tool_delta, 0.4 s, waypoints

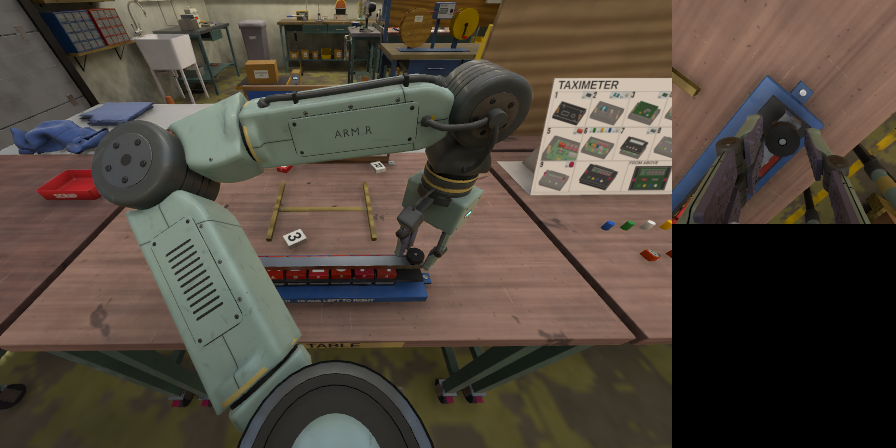R 146 327 258, -1 100 0, 66 0 -75, 39. Base. Head 0 45. Camera 419, 0 71 71, 100 0 0

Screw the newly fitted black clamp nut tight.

R500500500500500386500 B500500500
